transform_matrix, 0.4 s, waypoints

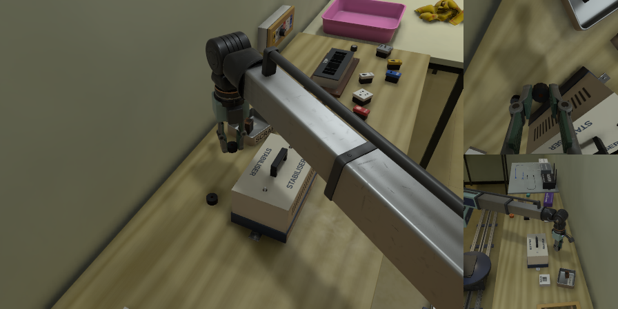R 803 -461 98, 0 0 -100, -74 -67 0, 25. Camera 488 101 639, 37 -65 -67, -88 -47 -3
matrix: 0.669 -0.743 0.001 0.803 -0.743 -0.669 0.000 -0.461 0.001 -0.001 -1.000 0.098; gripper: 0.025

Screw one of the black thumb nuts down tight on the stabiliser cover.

matrix: 0.642 -0.766 0.001 0.774 -0.766 -0.642 0.000 -0.471 0.001 -0.001 -1.000 0.154; gripper: 0.000
